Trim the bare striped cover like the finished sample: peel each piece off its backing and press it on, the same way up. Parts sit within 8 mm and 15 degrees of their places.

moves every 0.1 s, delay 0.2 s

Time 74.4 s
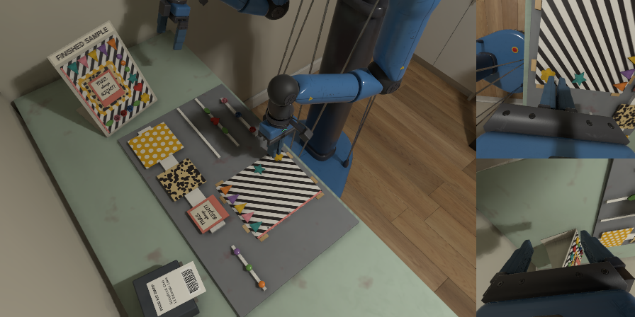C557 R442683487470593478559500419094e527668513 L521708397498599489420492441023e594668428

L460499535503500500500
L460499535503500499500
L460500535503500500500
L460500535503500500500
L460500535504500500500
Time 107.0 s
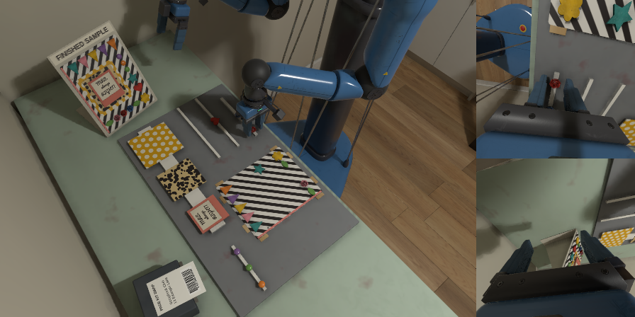C557 R441684487470593478559500419094e527668513 L509714419500600500420500440035e588669425

L500500500500500500480
hold
hold
hold
hold
hold
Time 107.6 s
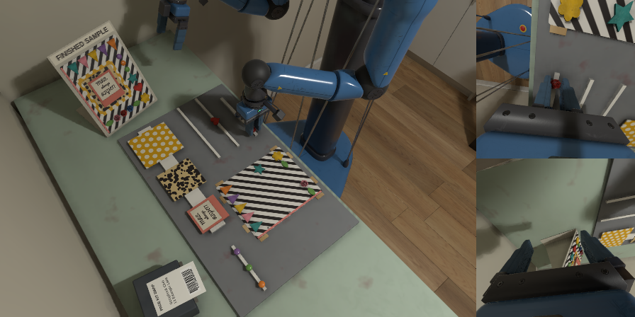C557 R441684487470593478559500419094e528668513 L509714419500600500420500440020e588669425

hold
L500498500
L501495499
L504491496
L508487490
L514488481
L520491474
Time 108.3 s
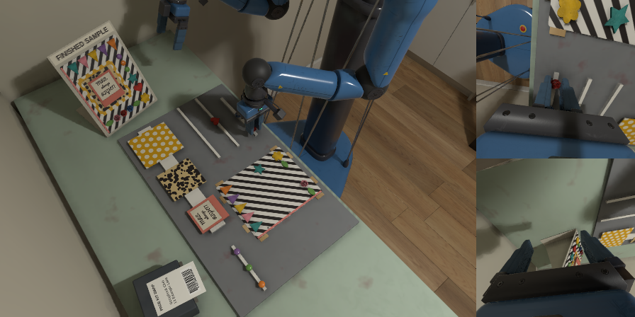C557 R441684487470593478559500419094e527668513 L510711418500600500420500440020e588669426

L524494468
L527497465
L528499464
L528500464
L527501463
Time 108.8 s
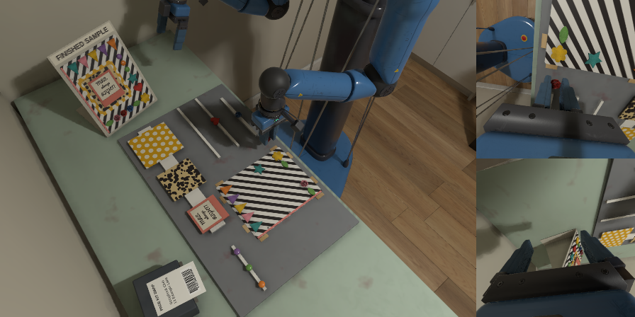C557 R441684487470593478559500419094e528668513 L521707403500600501420500440020e594668428

L527502464
L525504466
L522506470
L516507478
L510507486
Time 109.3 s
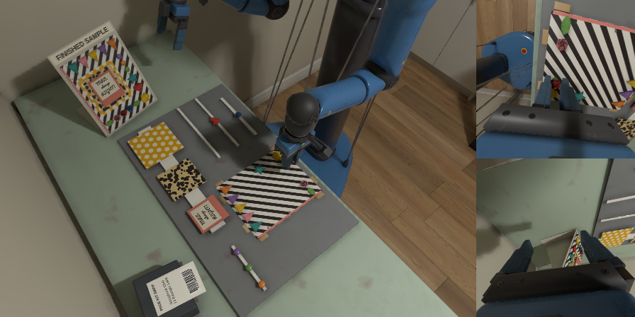C557 R441684487470593478559500419094e527668513 L537709382500600501420500440020e595668434

L504505493
L501502498
hold
hold
hold
